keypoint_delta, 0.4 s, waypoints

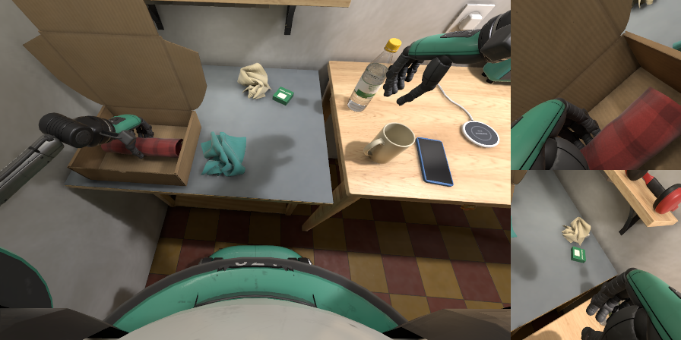R 293 286 322, 0 100 0, -47 0 88, 14, tips 15 32 124, 21 61 126, 4 61 126, -13 61 122, -27 64 110. L -342 500 351, -1 100 3, -17 2 -99, 52, tips 17 -3 124, 21 -70 126, 3 -69 126, -12 -68 122, -28 -64 110. Base. Head 0 55. Camera 542, 0 89 45, 100 0 0

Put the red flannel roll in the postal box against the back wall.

R500500500t500500499i500499500m500501500l500500500 L501508512503501521498498492t499474498i500513497m500509497r500505499l500500500
